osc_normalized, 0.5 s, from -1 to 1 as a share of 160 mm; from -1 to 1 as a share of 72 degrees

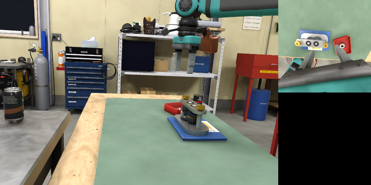R 441 -595 1026, 0 0 -100, -4 -100 0, 70. Camera 951 54 1098, -44 -87 -21, -90 44 5

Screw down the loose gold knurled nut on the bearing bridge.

[0.000, 0.000, 0.000, 0.000, 0.000, 0.000, -0.27]
